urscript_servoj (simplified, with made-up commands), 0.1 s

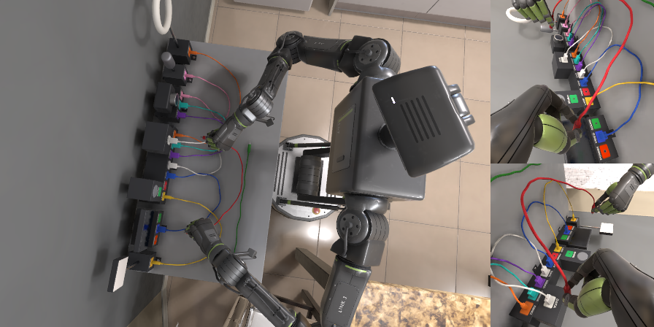R joints 45 26 -58 121 24 -65 -28, 488 12 183, 77 -5 -63, 7 100 0, 1, tips 14 35 124, 16 57 126, 6 44 67, -10 42 59, -22 41 54. L joints 36 80 -43 117 75 -34 -50, 491 321 179, 63 20 -75, -31 95 0, 0, tips 14 -36 124, 16 -59 125, 6 -44 66, -10 -42 59, -21 -40 53. Torso joints 444. Base. Camera 343 210 1131, 2 -14 -99, -99 -15 1
right: servoj([0.7939, 0.4559, -1.0117, 2.1125, 0.4215, -1.1355, -0.4915])
right: rq_move(253)
right: set_thumb([0.014, 0.035, 0.124])
right: set_index([0.016, 0.057, 0.126])
right: set_middle([0.006, 0.044, 0.067])
right: set_ring([-0.010, 0.042, 0.059])
right: set_little([-0.022, 0.041, 0.054])
left: servoj([0.6252, 1.3973, -0.7591, 2.0496, 1.3104, -0.6012, -0.8743])
left: rq_move(255)
left: set_thumb([0.014, -0.036, 0.124])
left: set_index([0.016, -0.059, 0.125])
left: set_middle([0.006, -0.044, 0.066])
left: set_ring([-0.010, -0.042, 0.059])
left: set_little([-0.021, -0.040, 0.053])
set_torso([0.444])
set_base([0.000, 0.000, 0.0000])

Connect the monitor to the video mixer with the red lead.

right: servoj([0.7892, 0.4658, -1.0081, 2.1268, 0.4211, -1.1364, -0.4887])
right: rq_move(255)
right: set_thumb([0.015, 0.042, 0.122])
right: set_index([0.017, 0.050, 0.124])
right: set_little([-0.021, 0.041, 0.054])
left: servoj([0.6256, 1.4016, -0.7571, 2.0650, 1.2948, -0.6043, -0.8547])
left: set_thumb([0.015, -0.040, 0.123])
left: set_index([0.017, -0.055, 0.124])
left: set_middle([0.006, -0.044, 0.067])
left: set_ring([-0.010, -0.042, 0.058])
left: set_little([-0.021, -0.040, 0.054])
set_base([0.025, 0.037, 0.0000])
